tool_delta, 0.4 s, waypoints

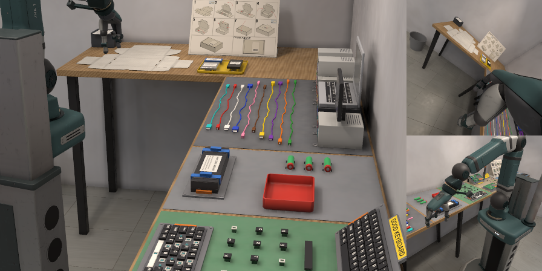R -290 428 1979, 2 100 -1, 37 0 93, 46, tips 15 5 125, 15 88 126, 6 44 74. Base. Camera 681, 0 35 94, 100 0 0

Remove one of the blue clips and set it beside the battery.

R338482524501495539501t500499500i500501500m500500500 B500500500
